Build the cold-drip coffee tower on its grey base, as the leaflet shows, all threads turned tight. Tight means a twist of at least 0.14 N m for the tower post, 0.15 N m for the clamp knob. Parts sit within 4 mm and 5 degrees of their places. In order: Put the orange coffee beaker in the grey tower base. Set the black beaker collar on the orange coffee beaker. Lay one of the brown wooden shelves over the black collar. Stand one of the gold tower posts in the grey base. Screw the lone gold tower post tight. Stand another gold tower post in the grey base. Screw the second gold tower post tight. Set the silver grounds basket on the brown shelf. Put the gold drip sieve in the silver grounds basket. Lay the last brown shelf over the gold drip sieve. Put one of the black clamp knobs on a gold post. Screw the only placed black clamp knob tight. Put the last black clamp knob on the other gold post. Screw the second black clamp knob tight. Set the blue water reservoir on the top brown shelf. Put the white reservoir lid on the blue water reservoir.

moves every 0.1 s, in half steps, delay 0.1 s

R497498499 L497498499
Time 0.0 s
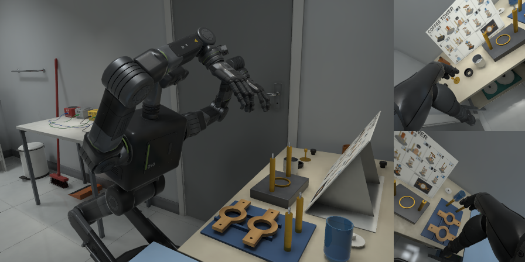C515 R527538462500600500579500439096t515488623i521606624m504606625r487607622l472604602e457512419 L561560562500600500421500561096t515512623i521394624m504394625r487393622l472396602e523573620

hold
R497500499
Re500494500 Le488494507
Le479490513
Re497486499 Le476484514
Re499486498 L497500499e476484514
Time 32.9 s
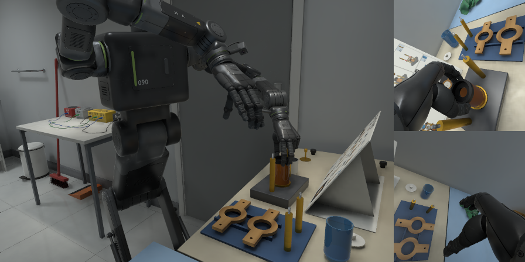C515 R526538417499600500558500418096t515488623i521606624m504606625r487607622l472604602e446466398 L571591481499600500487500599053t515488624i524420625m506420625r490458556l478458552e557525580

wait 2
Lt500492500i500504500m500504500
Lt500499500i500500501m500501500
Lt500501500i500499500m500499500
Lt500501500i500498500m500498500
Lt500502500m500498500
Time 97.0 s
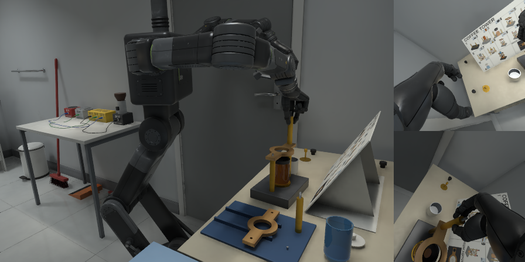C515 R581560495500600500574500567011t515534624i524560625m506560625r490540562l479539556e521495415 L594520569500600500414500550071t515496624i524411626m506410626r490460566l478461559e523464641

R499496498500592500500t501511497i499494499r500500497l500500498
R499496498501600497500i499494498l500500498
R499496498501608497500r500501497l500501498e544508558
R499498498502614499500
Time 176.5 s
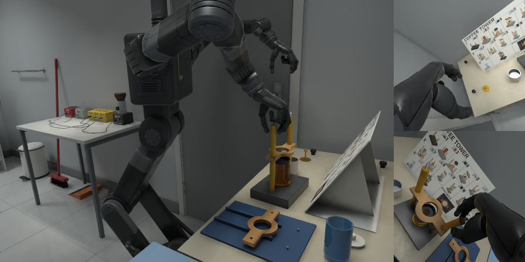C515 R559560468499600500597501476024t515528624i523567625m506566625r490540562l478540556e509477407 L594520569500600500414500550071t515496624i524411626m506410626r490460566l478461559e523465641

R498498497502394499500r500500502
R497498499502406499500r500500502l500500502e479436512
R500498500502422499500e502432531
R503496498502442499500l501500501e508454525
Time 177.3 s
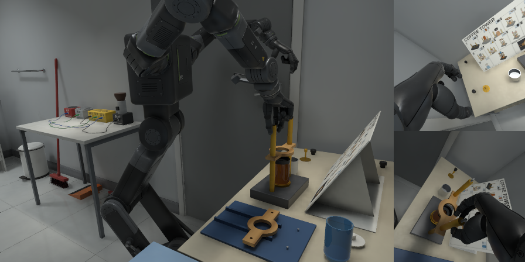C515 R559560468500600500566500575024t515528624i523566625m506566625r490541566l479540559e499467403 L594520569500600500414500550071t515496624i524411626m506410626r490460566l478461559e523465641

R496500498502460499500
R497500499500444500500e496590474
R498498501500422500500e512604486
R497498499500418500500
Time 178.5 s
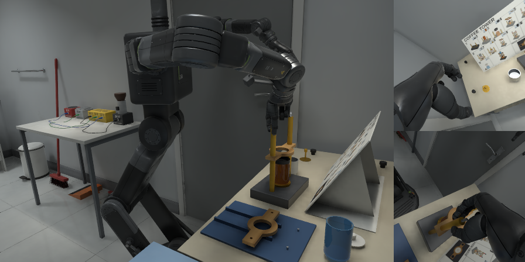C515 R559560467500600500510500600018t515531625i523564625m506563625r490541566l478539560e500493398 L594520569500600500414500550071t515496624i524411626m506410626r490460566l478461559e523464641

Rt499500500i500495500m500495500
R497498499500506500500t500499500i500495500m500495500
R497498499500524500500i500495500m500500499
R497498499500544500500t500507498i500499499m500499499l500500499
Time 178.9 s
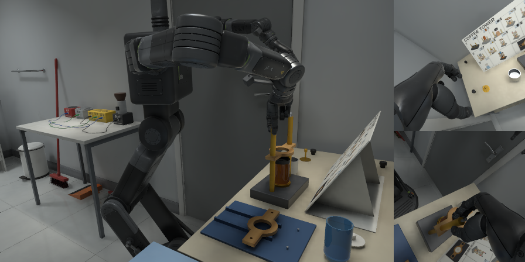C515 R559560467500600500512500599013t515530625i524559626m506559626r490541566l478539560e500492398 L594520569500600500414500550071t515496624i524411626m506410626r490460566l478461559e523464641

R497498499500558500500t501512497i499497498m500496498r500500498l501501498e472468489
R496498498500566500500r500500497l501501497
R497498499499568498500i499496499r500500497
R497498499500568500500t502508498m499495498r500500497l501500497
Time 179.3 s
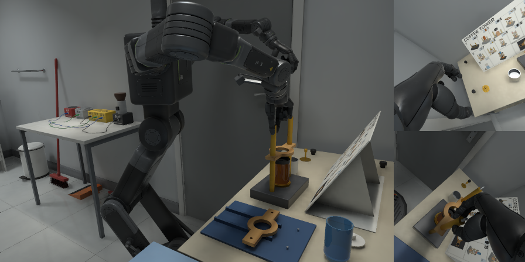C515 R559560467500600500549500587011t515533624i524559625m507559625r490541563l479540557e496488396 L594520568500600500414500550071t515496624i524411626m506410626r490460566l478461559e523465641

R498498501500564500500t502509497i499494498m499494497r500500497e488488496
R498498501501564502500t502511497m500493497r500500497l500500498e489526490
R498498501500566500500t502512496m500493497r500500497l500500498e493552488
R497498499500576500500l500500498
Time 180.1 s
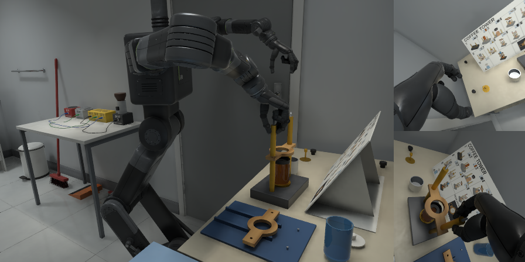C515 R559560467500600500600500507010t515534624i524558625m506559625r491541557l479541552e497492396 L594520569500600500414500550071t515496624i524411626m506410626r490460566l478461559e523465641

R500496500500620500500
R500496500498620501500e601510579
R498498501498620501500e592506585
R496498500498620501500e582468591
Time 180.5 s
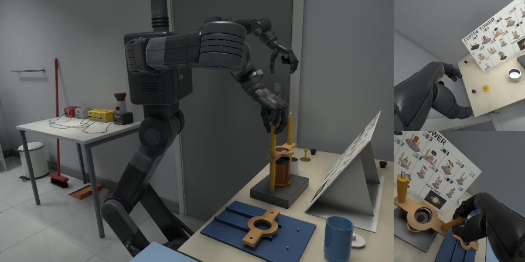C515 R559560467500600501576501435010t514533624i524558625m506558625r490542556l478541551e514495407 L594520568500600500414500550071t515496624i524411626m506410626r490460566l478461559e523465641

R496496500499620503500e570436593
R497496499499604503500e551430581
R497496499499566503500t504512497r500501499
R496496500
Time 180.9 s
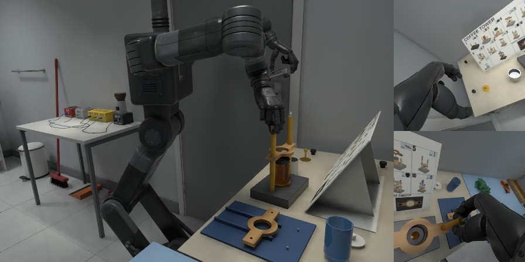C515 R559560467501600501514500401010t514533624i524558625m506559625r490542556l478541551e527487423 L594520569500600500414500550071t515496624i524411626m506410626r490460566l478461559e523465641

hold
hold
hold
Rt502511497m500495498
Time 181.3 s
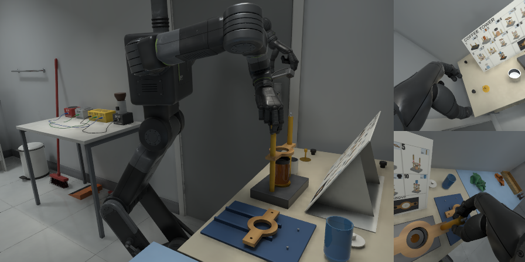C515 R559560467500600501510501400010t516533624i524558625m506559625r490543556l478542551e528485426 L594520569500600500414500550071t515496624i524411626m506410626r490460566l478461559e523465641

Rt502508497i499495498
R496496500t501508498
Rt501509497
Rt501511497i498494498m499494497
Rt502512497i498493498m499493497
hold
Rt501510497i499494498m500494498
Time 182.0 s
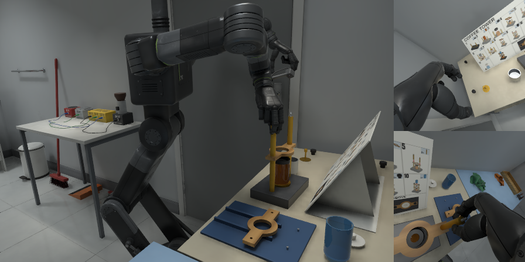C515 R559560467500600501510501400010t516534624i524559625m506559625r490543556l478542551e528485426 L595520569500600500414500550071t515496624i524411626m506410626r490460566l478461559e523465641

Rt500504499i499497499m500498499e501488506
R497496499500496500500t500499500i500500499m500501500
R497496499500484500500t500498500i500501500e498480504
R497496499500470500500t500498500i500501500m500502500
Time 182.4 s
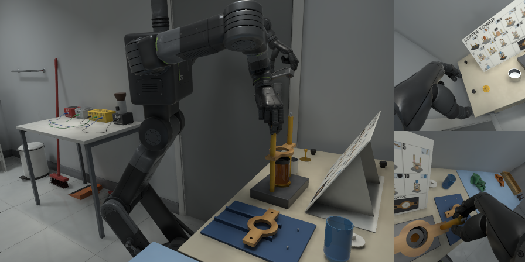C515 R559560468500600500511500401013t516533625i524561625m506560625r490543556l478542551e528484426 L594520569500600500414500550071t515496624i524411626m506410626r490460566l478461559e523465641

R497498499500438500500t500497500i500502500m500502500
R497498499500406500500t500496500i500504500m500505500r500500501
R498498497499382498500i500504500m500505500r500497503l501498503e444474438
R498498497499376498500t499498500r500498506l500498505
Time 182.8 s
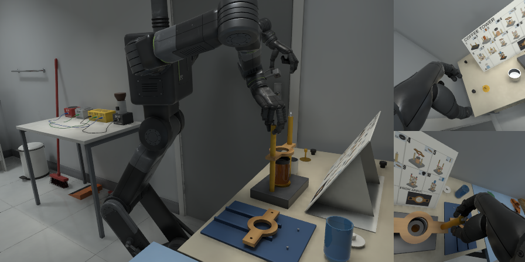C515 R559560468500600500554500416020t516529625i524564626m506564625r490542556l478541551e525481422 L594520569500600500414500550071t515496624i524411626m506410626r490460566l478461559e523465641

R496498498500376500500m501501500r500499504l500499504e415484416
R496498498502376499500r500500506l500500502
R496498498502378499500r500501504l500500502e402492426
R496500498502380499500
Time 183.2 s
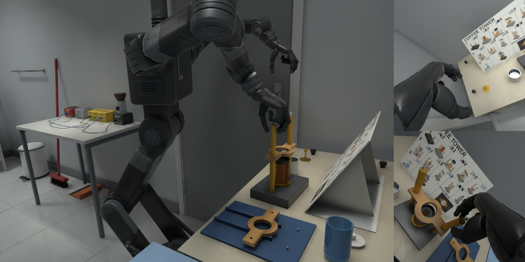C515 R559560468499600500596501472023t515528625i524566626m506566625r490540562l478540556e510478407 L594520569500600500414500550071t515496624i524411626m506410626r490460566l478461559e523465641

R499498498502398499500r500500502l501500502
R501496497502424499500e466474490
R502496499502444499500l501500502
R500498500500450500500
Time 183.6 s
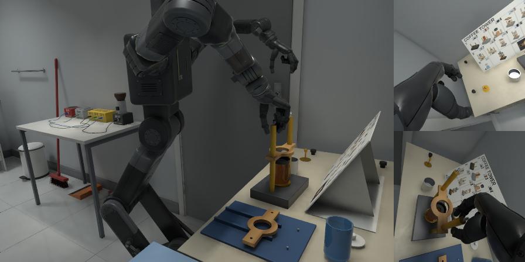C515 R558560468500600500591500542024t515528625i524566626m507566625r490540566l479540558e498474400 L594520568500600500414500550071t515496624i524411626m506410626r490460566l478461559e523465641

R497500499500450500500
R499498498500452500500e512456528
R502496496501458497500
R502498499502462499500
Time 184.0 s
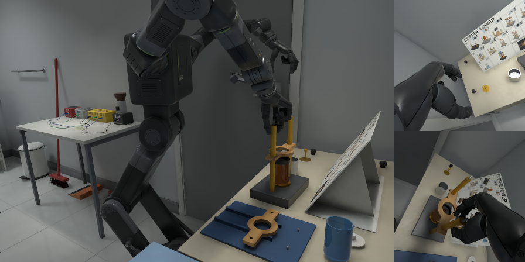C515 R558560468500600500573500568024t515528625i524566626m507566625r490540566l479540559e499465404 L594520569500600500414500550071t515496624i524411626m506410626r490460566l478461559e523465641

R499498498500462500500e486574462
R497500499500462500500
R496498498500462500500e490576471
R497498499500456500500
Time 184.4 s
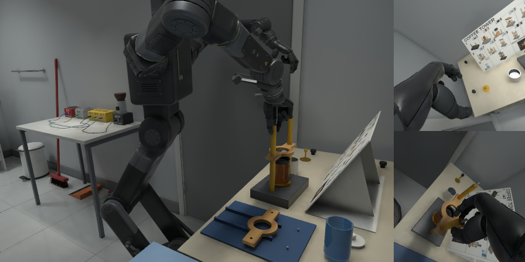C515 R559560467500600500554500584024t515528625i524566626m507566625r490540566l479540559e497475399 L594520568500600500414500550071t515496624i524411626m506410626r490460566l478461559e523465641

R498498501500434500500e513588490
R498498501500412500500e530586503
R497500499503428501500
R498498501502462499500
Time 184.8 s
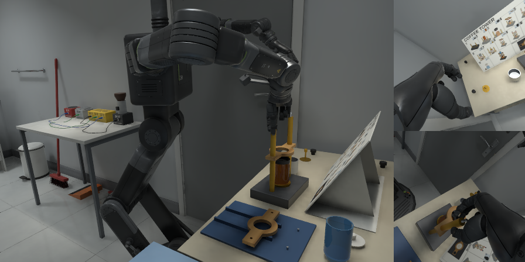C515 R559560468500600500520500598024t515528625i524566626m507566625r490540566l479540559e499490397 L594520569500600500414500550071t515496624i524411626m506410626r490460566l478461559e523465641

hold
R497498499
R497498499500500500500
hold
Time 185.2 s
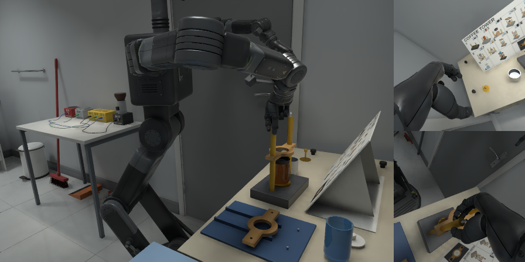C515 R559560468500600500503500600024t515528625i524566626m507566625r490540566l479540559e501493398 L594520569500600500414500550071t515496624i524411626m506410626r490460566l478461559e523465641

hold
R499498498
hold
R498498497
R501500497
hold
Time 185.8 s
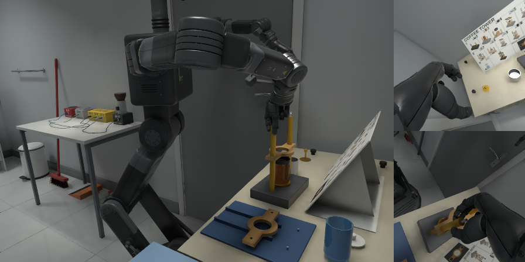C515 R559560468500600501503499600024t515528625i524566626m507566625r490540566l479540559e501494398 L594520569500600500414500550071t515496624i524411626m506410626r490460566l478461559e523465641

hold
R497498499
hold
Rt500505500i500495500m500495500
Ri500494500
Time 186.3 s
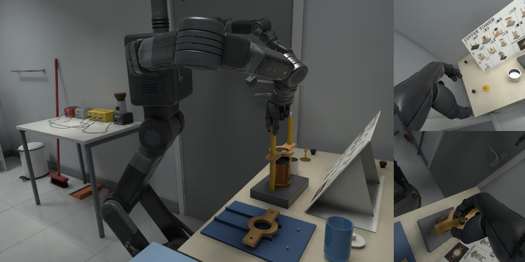C515 R559560467500600501503499600023t515528625i524566626m507566625r490540566l479540559e501494398 L594520569500600500414500550071t515496624i524411626m506410626r490460566l478461559e523465641

Rt500505500i500494500m500494500
Rt500501500i500494500m500494500
Ri500494500m500494500
R497498499500502500500t500500499m500499499
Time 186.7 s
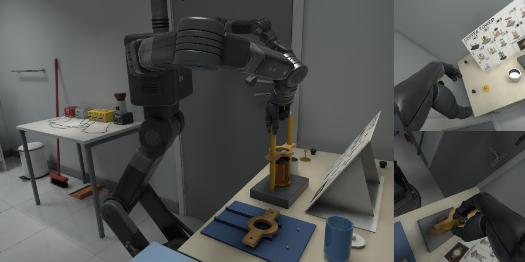C515 R559560467500600501503499600013t515531625i524559626m507560626r490540566l479540559e501494398 L594520569500600500414500550071t515496624i524411626m506410626r490460566l478461559e523465641

R497498499500510500500t501507498i499497499m499497498
R498498497500530500500t501513497i498497498m499496498r500500497l500500498
R499498498500550500500m500495498
R497498499500566500500t501510497i499495498r500500497l501500497e468466486
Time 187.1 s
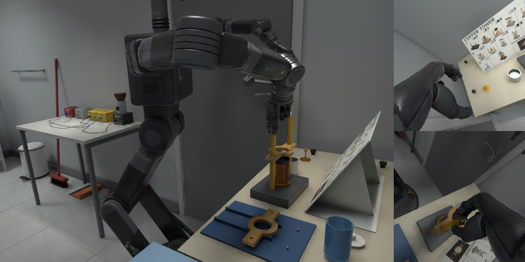C515 R559560467500600500515500599011t515533624i524558626m506559626r490540564l479540558e500493397 L594520569500600500414500550071t515496624i524411626m506410626r490460566l478461559e523465641

R497498499499572498500r500500497e472448491
R497498499499574498500r500500497l501500498
R497498499500570500500t501510497i498494498m499493497r500500497l500500498
R497498499501566502500t501511497i498493498r500500497l500500498e488490496
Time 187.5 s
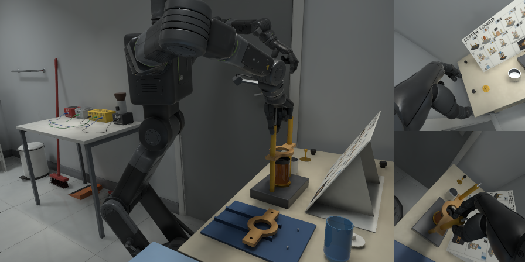C515 R559560467500600500558500582011t515533624i524558626m507559626r490540561l479540555e495485396 L594520569500600500414500550071t515496624i524411626m506410626r490460566l478461559e523465641

R498498501501564502500t501513496i498492497l500500498e489522490
R497498499500570500500m500493497r500501497l500501498
R497498499500578500500t502513496l500501498
R499498498499588498500
